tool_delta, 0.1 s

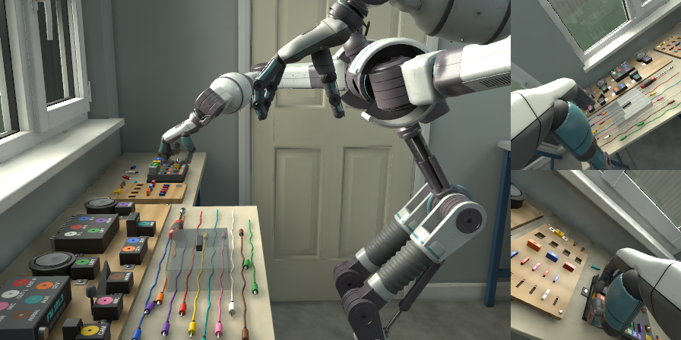R -279 413 1678, -5 99 9, -100 -5 3, 4, tips 24 40 134, 27 72 136, 9 56 78. L 85 118 921, 0 100 0, 100 0 -1, 119, tips 22 14 152, 30 -130 154, 6 -130 154. Base. Camera 487, 0 25 97, 100 0 0

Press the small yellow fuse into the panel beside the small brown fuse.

R451508505500500500496t502511495i502490494m500500500 L500500500500500500500 B500500500
